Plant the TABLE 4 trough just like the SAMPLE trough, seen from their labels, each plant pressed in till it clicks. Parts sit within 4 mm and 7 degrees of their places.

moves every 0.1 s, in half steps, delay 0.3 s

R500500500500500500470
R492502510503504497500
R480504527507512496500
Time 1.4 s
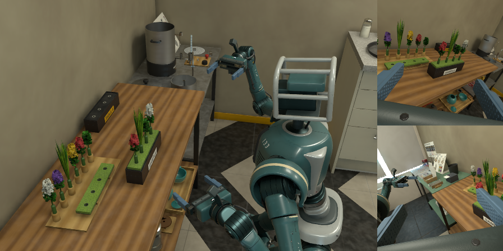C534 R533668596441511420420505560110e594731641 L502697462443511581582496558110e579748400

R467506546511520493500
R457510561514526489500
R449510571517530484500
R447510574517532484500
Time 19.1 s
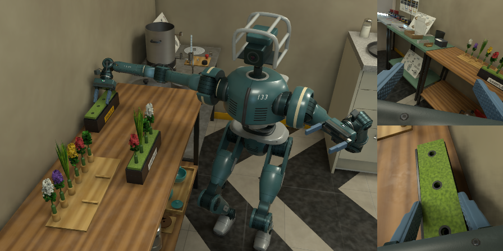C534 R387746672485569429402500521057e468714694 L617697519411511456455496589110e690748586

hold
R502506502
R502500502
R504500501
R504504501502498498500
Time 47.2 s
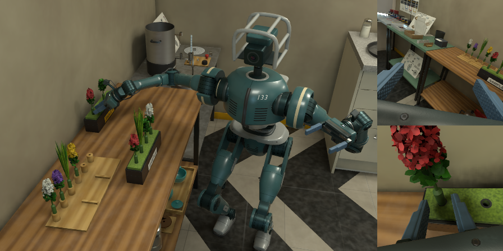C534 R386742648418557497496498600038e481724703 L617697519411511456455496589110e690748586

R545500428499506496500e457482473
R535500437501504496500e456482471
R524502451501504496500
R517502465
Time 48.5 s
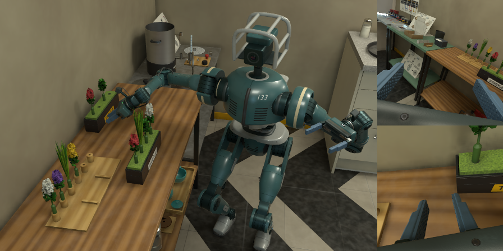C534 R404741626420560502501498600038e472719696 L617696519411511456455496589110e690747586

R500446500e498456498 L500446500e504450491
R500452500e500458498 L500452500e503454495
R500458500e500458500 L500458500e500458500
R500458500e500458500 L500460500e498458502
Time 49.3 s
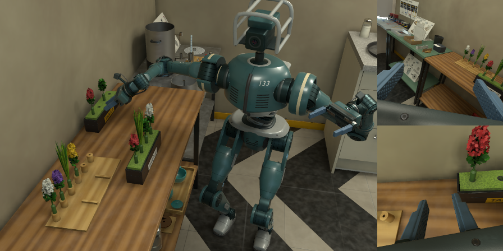C534 R404722626420560502501498600038e471702696 L617678519411511456455496589110e691730585

R500462500e500460500 L500462500e498460502
R500462500e500460500 L500460500e498460500
R500458500e500458500 L500458500e500458500
R500458500e500458500 L500460500e500460500
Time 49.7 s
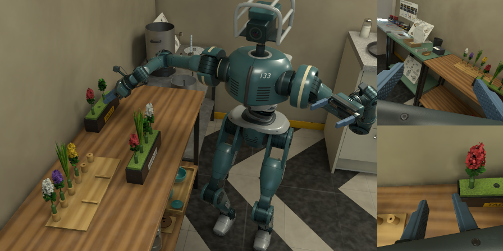C534 R404713626420560502501498600038e471694696 L617669519411511456455496589110e691721585

R500460500e500460500 L500460500e500460500
R500460500e500460500 L500460500e500460500
R500462500e500460500 L500460500e500460500
R500464500e500460500 L500464500e498464502
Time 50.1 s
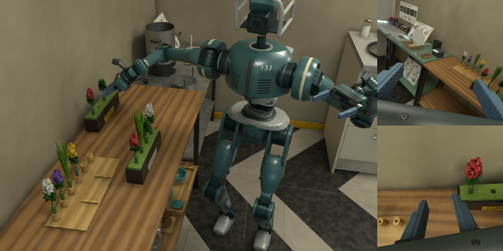C534 R404704626420560502501498600038e471685696 L617660519411511456455496589110e691712585

R500472500e502462502 L500472500e494468510
R500484500e502474502 L500484500e496478509
hold
hold
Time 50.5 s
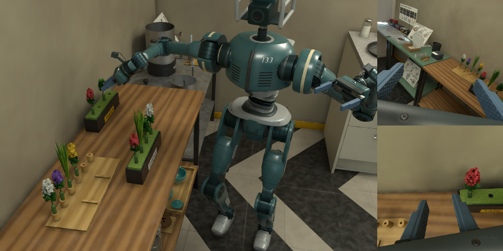C534 R404696626420560502501498600038e471676696 L617652519411511456455496589110e691704585

hold
L500498500
R500498500
B502501500
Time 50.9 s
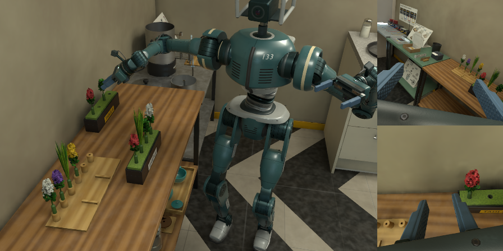C534 R404695626420560502501498600038e472673696 L617651519411511456455496589110e690701586

B508504498
B519508496
B532513493
B542517491
B550520489
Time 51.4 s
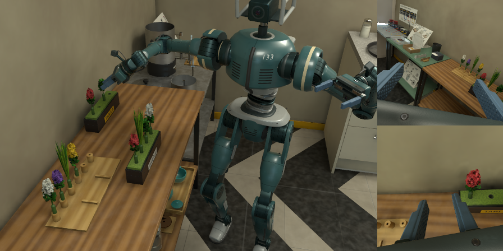C534 R404695625420560502501498600038e472673695 L616650517411511456455496589110e690701584

B556522488
B560524487
B561525487
B559524488
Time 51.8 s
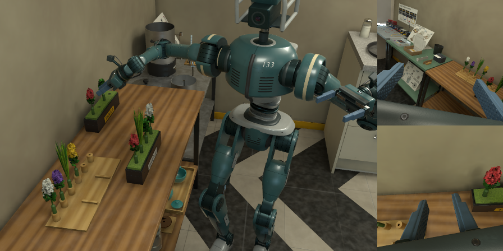C534 R402695610420560504504498600038e471673680 L611651496410511458458496591110e687701564

B555522488
B549520489
B541517491
B532513493
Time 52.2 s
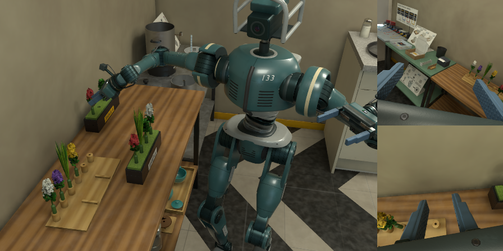C534 R398695589420560508508498600038e470673657 L603651467408511462461496592110e681701533

B520508495
B509503498
hold
hold
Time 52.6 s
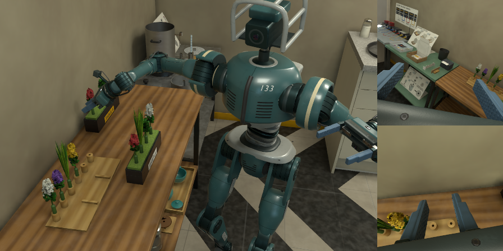C534 R395695575420560510510498599038e469673640 L596651448407511464464496593110e676701510

hold
hold
hold
hold
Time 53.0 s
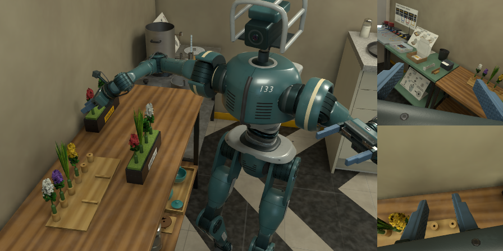C534 R394695575420560510511498599038e468673638 L596651448407511464464496593110e675701508

R504518483499502496500
R510538463499504494500
R513556442498508490500e445456457
R516564427497510488500e431442440
R516568416497510486500e424440417
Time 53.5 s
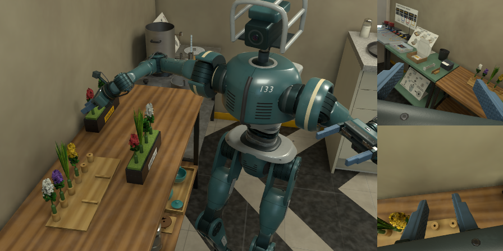C534 R395696574421561510511498599038e467672637 L596651448407511464464496593110e675701508

R515566414497510486500e429450403
R510570416498510490500e435460394
R503572421499508496500e446480391
R497576425500506500500e459498390 Le500500498
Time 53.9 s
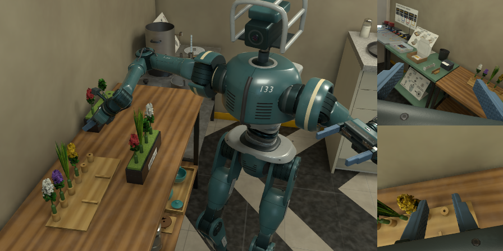C534 R398709559426566514517499598038e454662625 L596651448407511464464496593110e675701508

R494578428499506504500
R486582431500504510500
R479580437503500514500
R477572444504496516500
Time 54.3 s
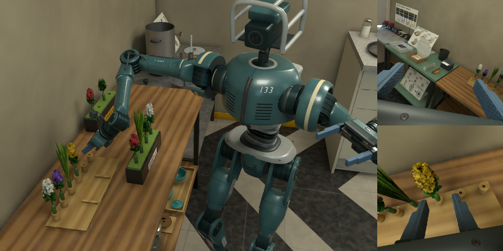C534 R399725542430569518523498597038e442657601 L596651448407511464464496593110e675702507

R477562454502494516500
R480546466501494514500
R483532477502494510500
R490516490501496506500
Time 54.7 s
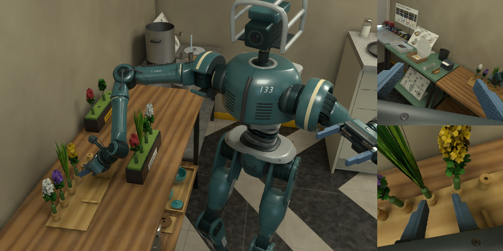C534 R395742528424562520525499597038e439663578 L596651448407511464464496593110e675702507

R497504497
hold
hold
hold
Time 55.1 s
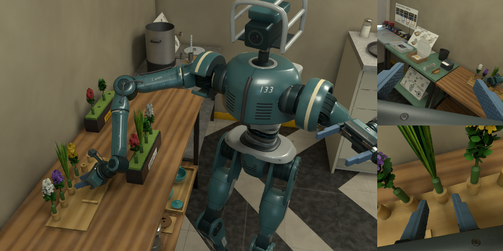C534 R392750522419555518521500598038e440669569 L596651448407511464464496593110e675702507

hold
R498500502
hold
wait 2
R482504504502502502500
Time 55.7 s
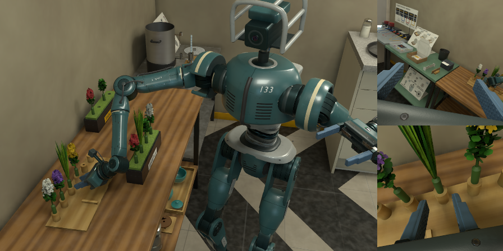C534 R392750523418555517521500598038e440669570 L596651448407511464464496593110e675702507

R465508508503502503500e503502485
R459510507e503502485
R459508507502500502500e503506493
R463508508
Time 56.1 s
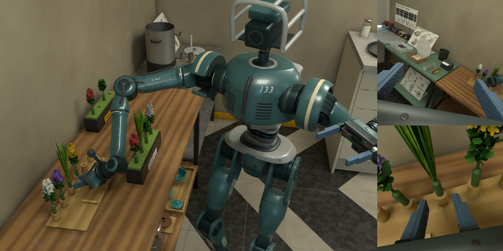C534 R389750523418554519522499598038e440669569 L596651448407511464464496593110e675702507

R471506507
R482502504
R492500502
hold
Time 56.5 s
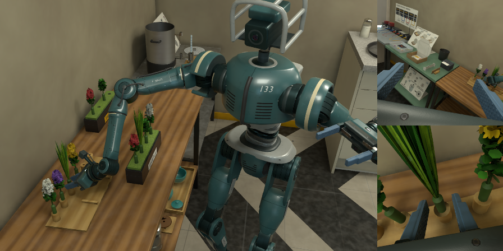C534 R381752525418553520522498598038e441671567 L596651448407511464464496593110e675701508

hold
R500500500500500500462
hold
hold
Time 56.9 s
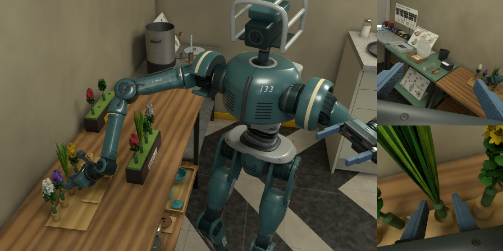C534 R379752525418553519522498598038e441671567 L596651448407511464464496593110e675701508

hold
hold
hold
hold
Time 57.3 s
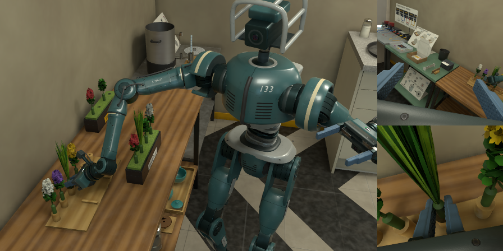C534 R379752525418553519522498598015e441671567 L596651448407511464464496593110e675701508

hold
R500482500
R500462500
R500448500
R498442500
R490428502500496500500
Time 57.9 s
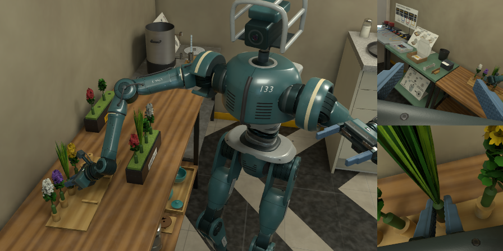C534 R379751525418553519522498598014e441670568 L596651448407511464464496593110e675701508

R480412502500490500500e494452546
R470402505498484500500e497452558
R461402509498482500500e503460565
R457406520500478502500e507470574
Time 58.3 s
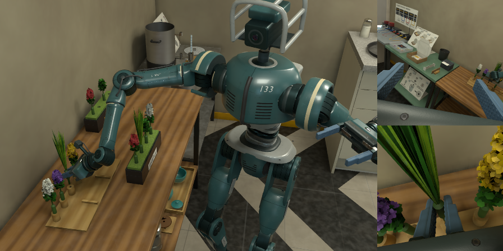C534 R379738525418554519521498598014e439664574 L596651448407511464464496593110e675701508

R462418531500478502500e513478583
R476436559500480500500
R490456582498480500500
R502478600498482500500
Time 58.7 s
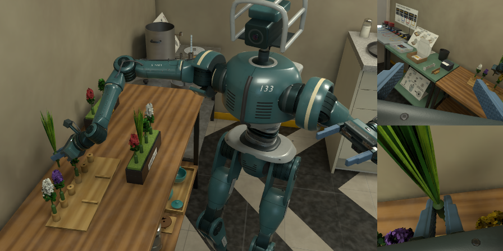C534 R371717528416554507508498600014e440655588 L596651448407511464464496593110e675701508

R508490605500486502500
R513500604500490502500
R518506605500490502500
R520512606500490500500
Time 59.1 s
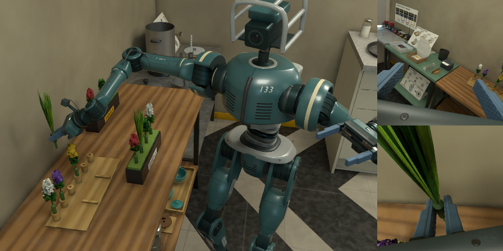C534 R368707544416554495493499600014e446657612 L596651448407511465464496593110e675701507

R522516606500492500500
R524518603498494500500
R523518601498494500500
R526520603500494500500e579508550
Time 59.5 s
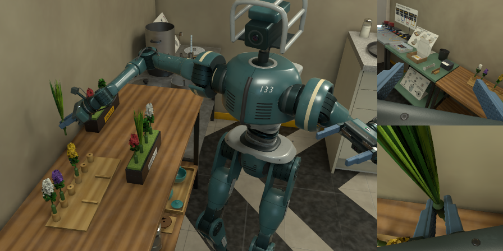C534 R371708566416554489485498599014e461665633 L596651448407511465464496593110e675702507

R528522604500494502500
R529522602500494502500
R529522602500496500500
R531524602500496500500
